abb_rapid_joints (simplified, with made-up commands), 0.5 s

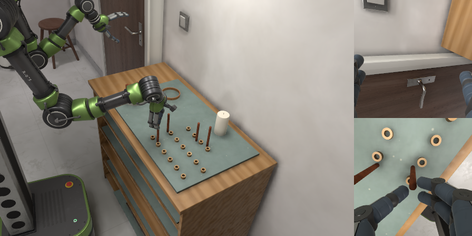R joints 13 13 97 33 -87 127, 576 -270 976, 0 0 -100, -70 -72 0, 11, tips 0 -14 145, 12 14 146, -12 13 147. L joints 12 2 132 0 -106 0, 576 326 1161, 91 19 -38, -37 -8 -93, 126, tips 0 75 145, 12 -74 147, -12 -74 147. Torso joints 731. Base. Camera 229 -1209 1825, 33 70 -63, 92 -37 6
T_ROB_R: MoveAbsJ [12.7,13.0,97.4,33.4,-87.3,126.7], v10, fine, tool0;
T_ROB_R: g_MoveTo 10.9;
T_ROB_R: Set_thumb [0.0,-14.4,145.4];
T_ROB_R: Set_index [11.5,13.8,146.3];
T_ROB_R: Set_middle [-11.5,13.4,146.7];
T_ROB_L: MoveAbsJ [12.2,2.2,132.0,0.3,-106.2,0.2], v10, fine, tool0;
T_ROB_L: g_MoveTo 126.1;
T_ROB_L: Set_thumb [0.0,75.2,145.4];
T_ROB_L: Set_index [11.5,-74.1,146.5];
T_ROB_L: Set_middle [-11.5,-74.1,146.5];
Set_torso [731.2];
Set_base [0.0,0.0,0.0];

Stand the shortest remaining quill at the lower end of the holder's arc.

T_ROB_R: MoveAbsJ [12.7,12.9,97.0,33.4,-86.8,126.4], v10, fine, tool0;
T_ROB_R: g_MoveTo 1.1;
T_ROB_R: Set_thumb [0.0,-9.2,145.6];
T_ROB_R: Set_index [11.5,8.6,146.5];
T_ROB_R: Set_middle [-11.5,7.3,147.1];
